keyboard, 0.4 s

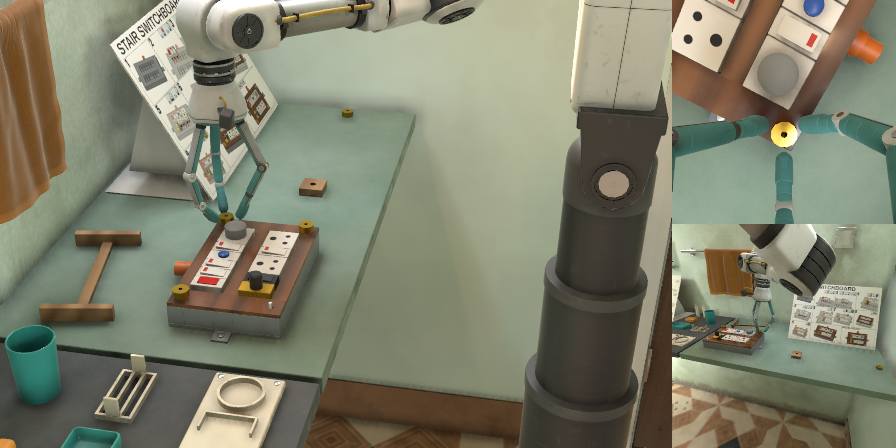R -171 718 1312, 2 100 -9, -97 5 24, 29, tips 0 -21 199, 18 10 199, -18 11 199. Base. Camera 779, 0 49 87, 100 1 0

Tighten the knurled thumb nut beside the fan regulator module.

> f5 s1 q24 j2 x8 thumb 0 3 0 index -3 -2 0 middle 4 -2 0
